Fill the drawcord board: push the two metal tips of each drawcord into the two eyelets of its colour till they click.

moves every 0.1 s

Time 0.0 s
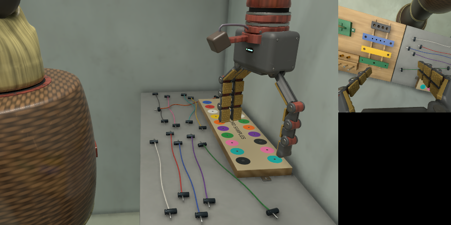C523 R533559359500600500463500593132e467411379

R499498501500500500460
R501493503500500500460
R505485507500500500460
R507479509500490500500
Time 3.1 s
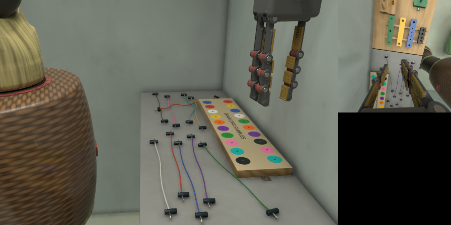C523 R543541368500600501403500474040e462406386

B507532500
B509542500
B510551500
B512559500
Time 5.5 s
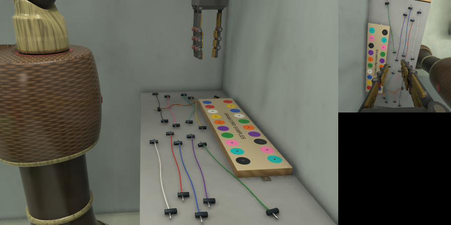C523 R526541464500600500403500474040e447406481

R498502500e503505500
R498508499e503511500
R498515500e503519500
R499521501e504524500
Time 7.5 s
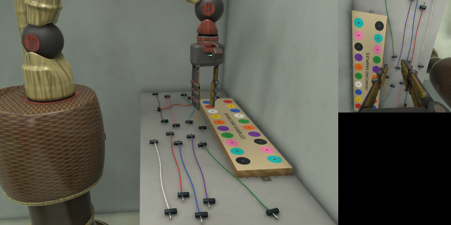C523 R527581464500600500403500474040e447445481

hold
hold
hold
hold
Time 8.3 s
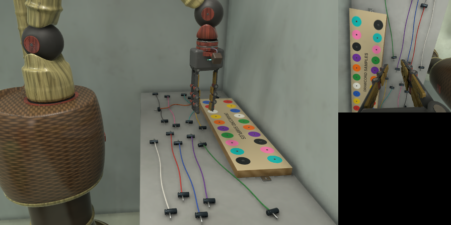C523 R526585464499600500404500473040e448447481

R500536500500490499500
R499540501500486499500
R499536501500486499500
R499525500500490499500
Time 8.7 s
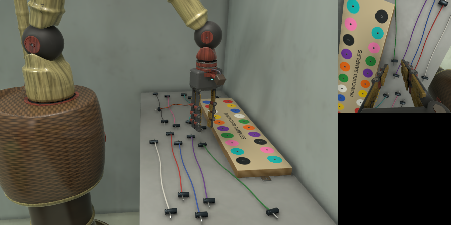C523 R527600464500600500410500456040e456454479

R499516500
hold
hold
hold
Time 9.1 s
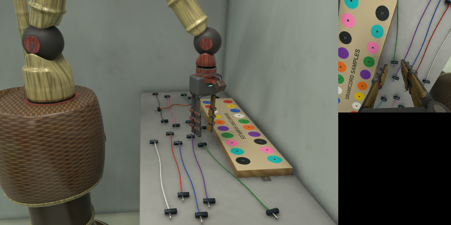C523 R527603464500600500411501455040e458456478

hold
R499499500
hold
hold
R499499500
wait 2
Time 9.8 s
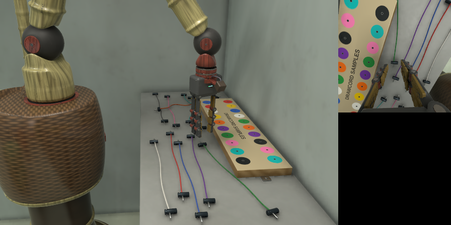C523 R527604464500600500411501455040e458456478

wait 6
R499497501
hold
hold
hold
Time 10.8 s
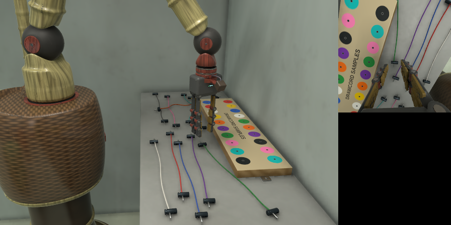C523 R527603464500600500411501455040e458456478

R500509498500507500500
R501519497499513500500
R501524497499511500500
R500520500
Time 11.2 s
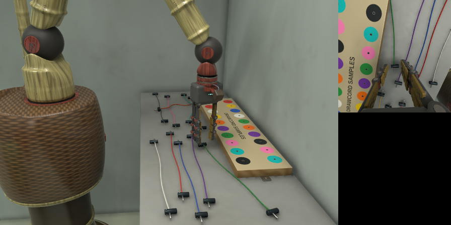C523 R528611463500600500406500466040e462460477

R499514500500501499500
R498509501
R499503500
hold
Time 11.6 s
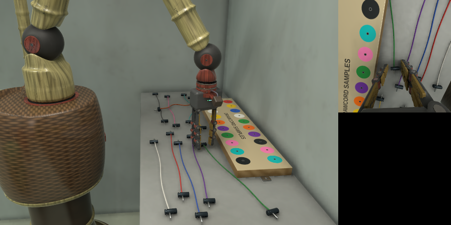C523 R528615463501600500406501467040e465463477

hold
R499499501500500500486
hold
hold
hold
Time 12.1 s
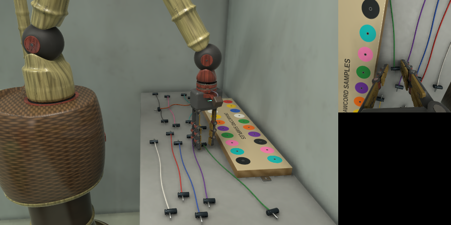C523 R528615463501600500406501467037e465463477

R498498500
hold
R498498500499500500500
R498498501493500498500
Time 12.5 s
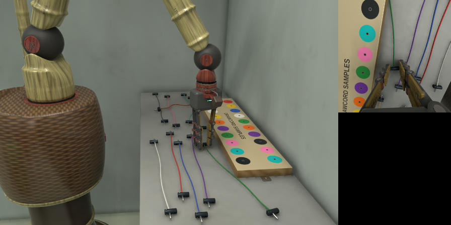C523 R528615463501600499406500467028e465463477

R498497503487500495500
R497497505484500494500
R498497505485500494500
R499493503489500495500
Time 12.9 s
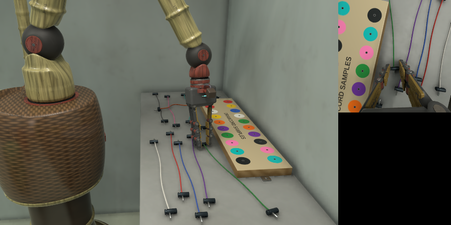C523 R527614464508597479406500467028e462461484

R500487502493500497500
R499478501
R499473500498500500500
R499479500
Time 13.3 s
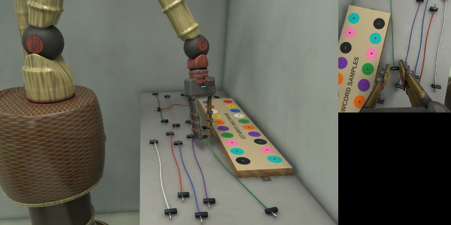C523 R527606464510596474406500467028e457458487

hold
R498499501500500500500
hold
hold
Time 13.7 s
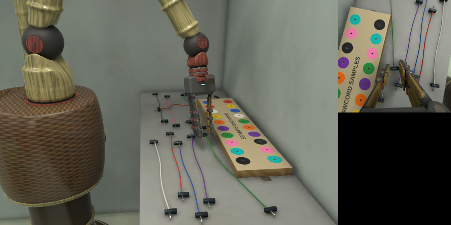C523 R527606465510596474406500467028e456457488

hold
R499498500
R500495499
R501486496
R503475493498501499500
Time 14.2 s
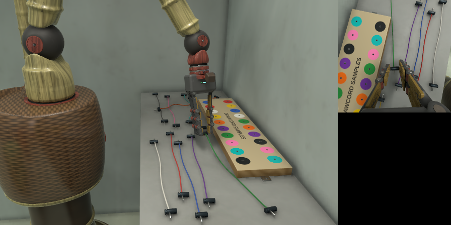C523 R528603463510596474406500467028e455456487

R506466494492505497500
R512468501485508495500
R521482513477507494500
R530499521472504493500
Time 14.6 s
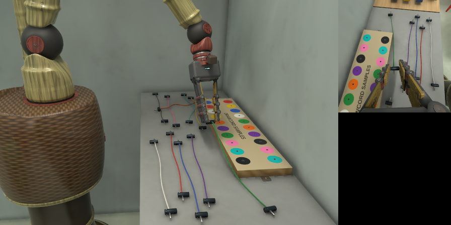C523 R534593465512587452403500475028e453455493

R539512521469501492500
R540516515472500491500
R529518508481500493500
R516517503490499496500
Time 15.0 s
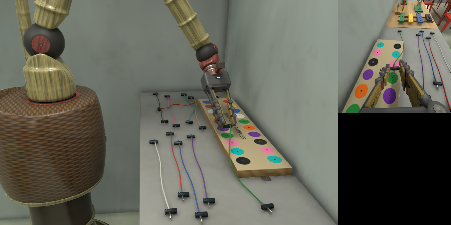C523 R548600470518566427403500476028e468472507

R507514500496499498500
R502510500
R501504500
R500501500
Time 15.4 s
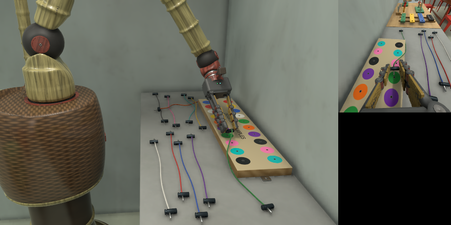C523 R549604470519564425403500475028e472477509

hold
hold
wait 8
R499499502
R498499504
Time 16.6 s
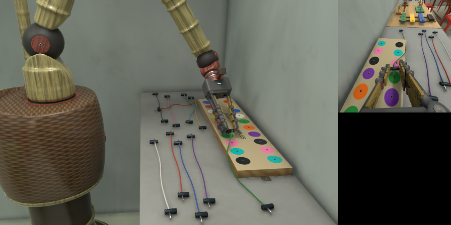C523 R549604471519564426403500475028e472477509

R497501505
R498502504
R498503501
R500503499
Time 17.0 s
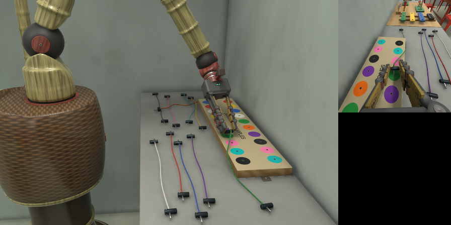C523 R549605472519564426403500475028e472478510

R499504498
R499503499
R499501500
hold
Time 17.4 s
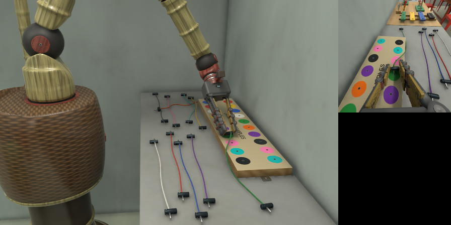C523 R549607472519564425403500475028e473479510

hold
hold
R499500501503500500500
R498500503506500501500
R498499504510500502500
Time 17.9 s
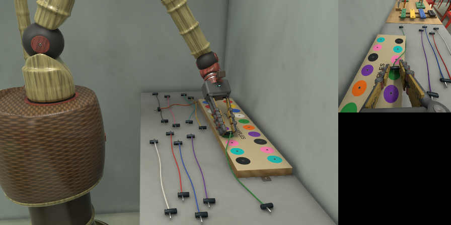C523 R549607472518567429403500475029e472478509

R497499505513500503500
R498499504517500504500
R498500503519500505500
R499499501521500506500
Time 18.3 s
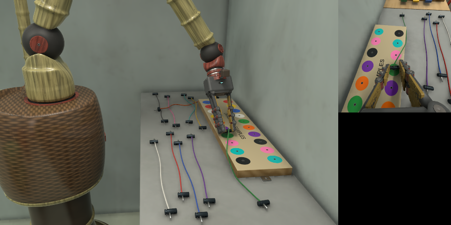C523 R548607474514583446403501476029e470472503

R499499500523500506500
R500499498524500506500
R500500497524500506500
R500500497523500506500
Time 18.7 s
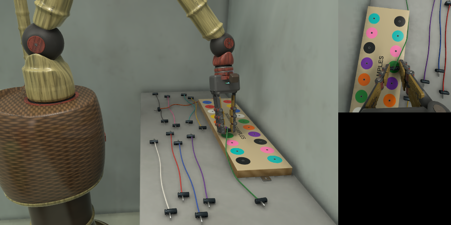C523 R548607473507596472403500476028e470466493

R500501497522500506490
R500502499518500504490
R499503500513500503490
R498504501507500501500
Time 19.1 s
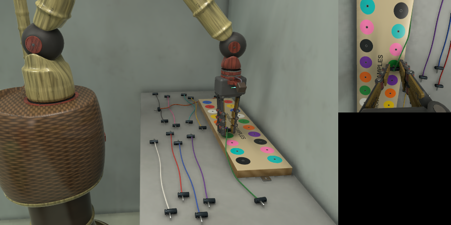C523 R549608472501600499403501476028e472467483

R498504501503500501500
R497505501
R497506500
R497507500
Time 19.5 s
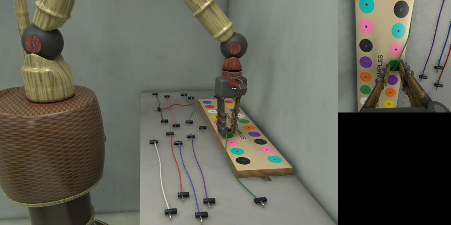C523 R549608472501600500403501476027e472467482

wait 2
R497506500499500500509
R497505499
hold
R497505498
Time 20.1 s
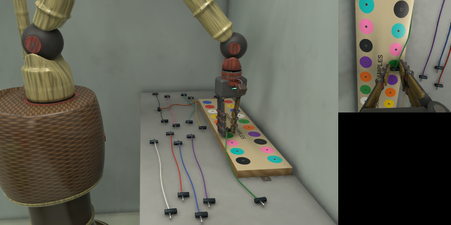C523 R549608472501600501403501476027e472467482

R498505497
R498503497
R498501497
R498501497499500500490
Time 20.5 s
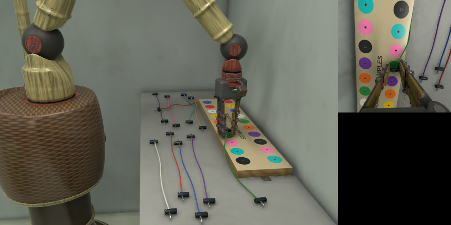C523 R549609471501600501403501476028e472468481

hold
R498500500
R498500500
hold
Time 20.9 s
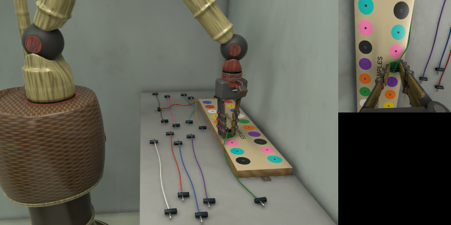C523 R549609471501600500403501476028e472468481

hold
hold
hold
hold
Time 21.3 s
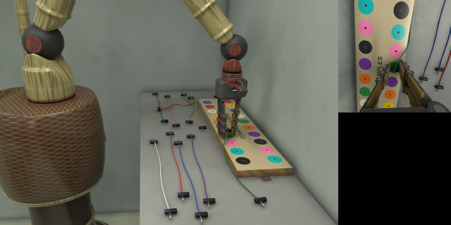C523 R549609471501600500403501476027e472468481

R498502501
R497503501
hold
hold
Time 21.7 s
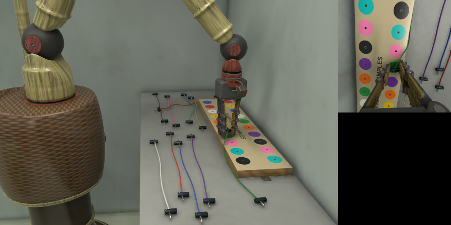C523 R549609471502600500403502476027e472468481

R498501501500500501510
R498500500500500501508
hold
R499498500
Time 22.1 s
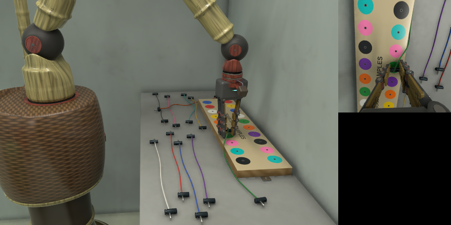C523 R549609471501600501403501476027e473468481

R500490499
R501481499
R501481499
hold
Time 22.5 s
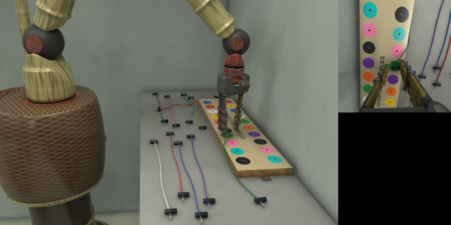C523 R550604470501600500403501476035e471465481

hold
R499500500500500500479
hold
R498498501
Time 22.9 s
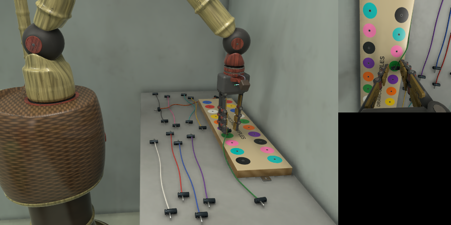C523 R550604470501600501403501476035e471466481

hold
hold
hold
hold
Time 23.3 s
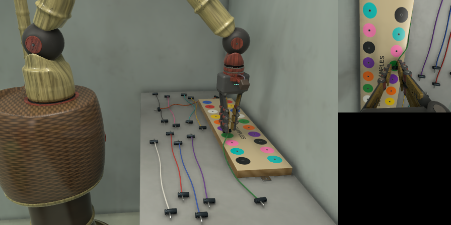C523 R550604470501600500403501476015e471465481

hold
R499499500
R498504500
R497509500
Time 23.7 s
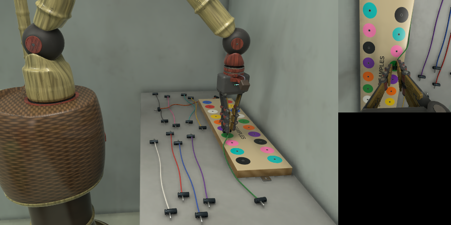C523 R550604470501600500403501476014e471466481

R496512501
R495515501
R494515501
R493517502
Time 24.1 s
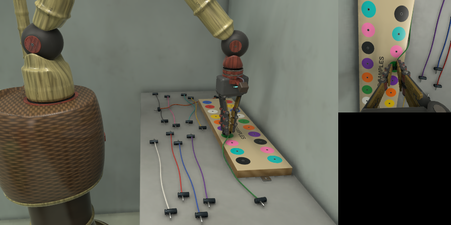C523 R549606470502600501403502476014e472467481

R493518502
hold
hold
R491521501
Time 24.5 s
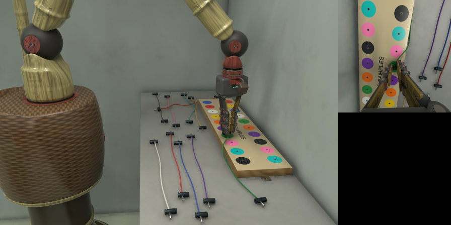C523 R549606470502600501403502476014e472467481

R490524501
R490524501
hold
hold
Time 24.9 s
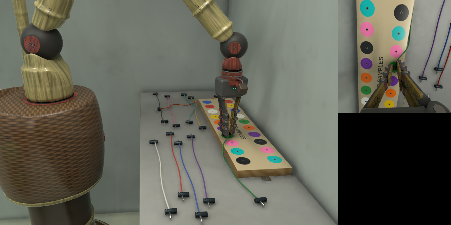C523 R549607470502600501403502476014e472467481

R495510501
R499500500499500501525
R499490500499500501500
R499480497499502500500
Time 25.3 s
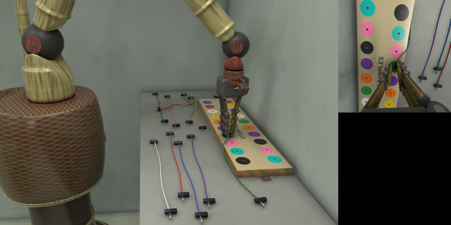C523 R549607470500600500403500476014e472467481

R498467486500512499500
R498461473500525499500
R499467461500539500500
R500479457500547501500
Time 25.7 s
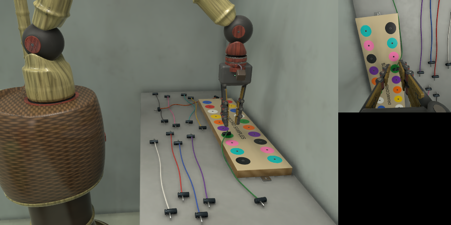C523 R549594461501600500400501506031e466461477

R500489456500550501500
R500493459500551500500
R499495461499551500500
R499495464499551500500
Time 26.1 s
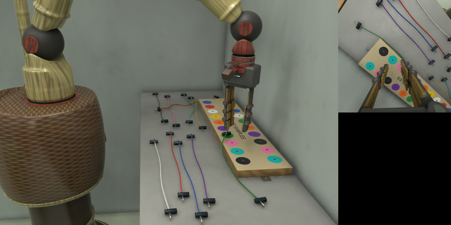C523 R549591446501600501422500563039e466462470

R500496465500551500500
R501498466500551500500
R501499465500551501500
R502499465499551501500
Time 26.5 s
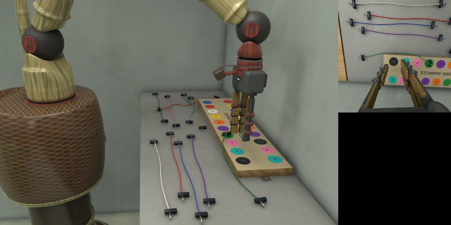C523 R550590429500600501491499600039e467465463

R503500465499552500500
R503501465499552500500
R504502463500551500500
R504504460500551500500
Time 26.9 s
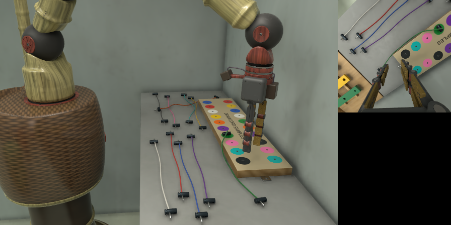C523 R551591415499600500559500581039e469470455

R505510459499549500500
R505516460499546500500
R504520465499536500500
R503521471500525499500
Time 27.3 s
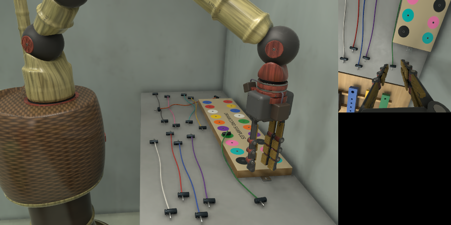C523 R553597398499600501595501531039e473480446

R501517481499513499500
R500510489499505499500
R499502496
R498500499
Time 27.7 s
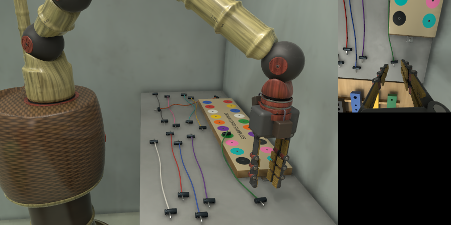C523 R554603392500600501598500520039e475485442

hold
hold
hold
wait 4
R499497502
